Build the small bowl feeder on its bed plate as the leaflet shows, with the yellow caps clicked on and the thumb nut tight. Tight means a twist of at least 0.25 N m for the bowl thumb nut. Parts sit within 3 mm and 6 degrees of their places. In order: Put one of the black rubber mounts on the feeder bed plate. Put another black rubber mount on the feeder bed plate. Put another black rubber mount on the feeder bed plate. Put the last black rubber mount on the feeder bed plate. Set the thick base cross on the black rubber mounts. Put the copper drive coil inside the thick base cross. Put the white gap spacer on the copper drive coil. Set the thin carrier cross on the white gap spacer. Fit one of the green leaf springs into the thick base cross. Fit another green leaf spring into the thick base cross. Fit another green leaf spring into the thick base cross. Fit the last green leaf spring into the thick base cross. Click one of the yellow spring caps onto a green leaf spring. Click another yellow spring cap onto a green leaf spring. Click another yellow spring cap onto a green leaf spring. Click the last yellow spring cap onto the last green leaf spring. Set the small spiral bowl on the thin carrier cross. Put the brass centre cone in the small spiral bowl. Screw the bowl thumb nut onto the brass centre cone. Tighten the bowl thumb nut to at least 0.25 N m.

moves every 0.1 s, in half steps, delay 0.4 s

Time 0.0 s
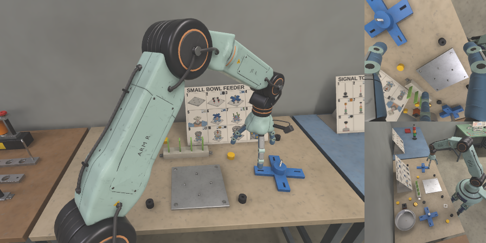C533 R557628398500600499410499455142t500418647i571541647m429541647e495526352

hold
R500506498
R500516498e500518500
R500530498e498536500
R501544496e496550499
R502548498500500500500e498550502
R500550502e499550504
R499542504e498544502
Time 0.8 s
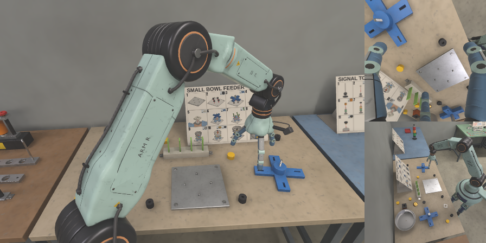C533 R557631398500600499410499455142t500418647i571541647m429541647e496527352

R500538502e498540500
R498538502e498538500
R498538502e498538500
R500540502e498540500
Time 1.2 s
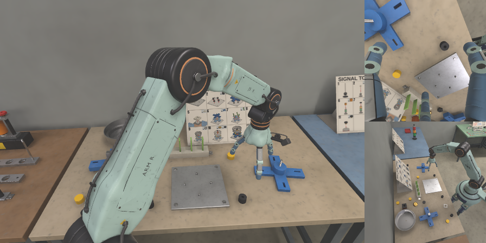C533 R557642398500600499410499455142t500418647i571541647m429541647e495538352

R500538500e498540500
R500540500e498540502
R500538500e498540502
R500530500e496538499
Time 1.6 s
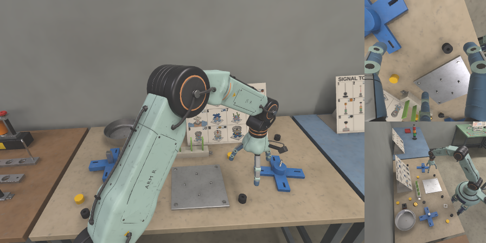C533 R557650398500600499410499455142t500418647i571541647m429541647e495547353

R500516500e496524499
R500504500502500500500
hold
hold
